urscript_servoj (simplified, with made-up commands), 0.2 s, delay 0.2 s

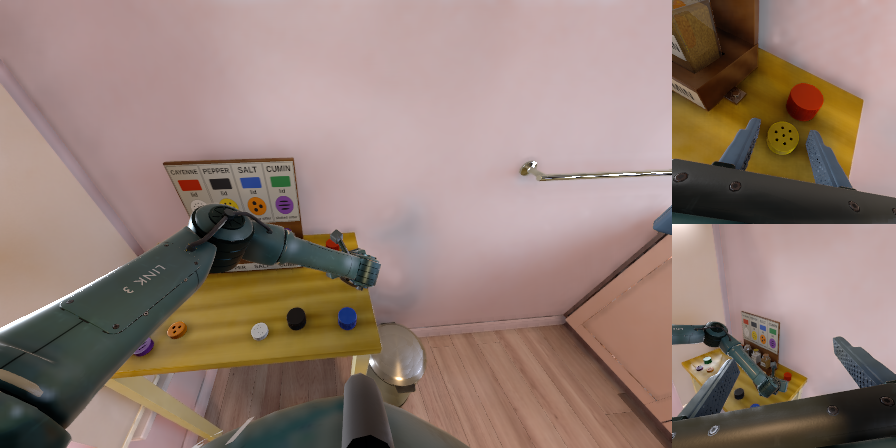R joints 29 39 48 142 -73 91 -7, 300 -256 1368, 67 74 -7, 72 -63 28, 110. L joints 80 0 -121 70 -142 80 124, 593 60 930, 70 40 -59, 50 -86 0, 55. Torso joints 503. Base. Camera 115 8 1444, 78 8 -62, 10 -100 0
right: servoj([0.5064, 0.6835, 0.8403, 2.4839, -1.2782, 1.5854, -0.1219])
right: rq_move(0)
left: servoj([1.3969, -0.0012, -2.1155, 1.2236, -2.4818, 1.4031, 2.1584])
left: rq_move(128)
set_torso([0.503])
set_base([0.000, 0.000, 0.0000])

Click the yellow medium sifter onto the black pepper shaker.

left: servoj([1.3822, -0.0060, -2.1203, 1.1978, -2.4897, 1.3856, 2.1561])
set_base([0.000, 0.000, 0.0005])
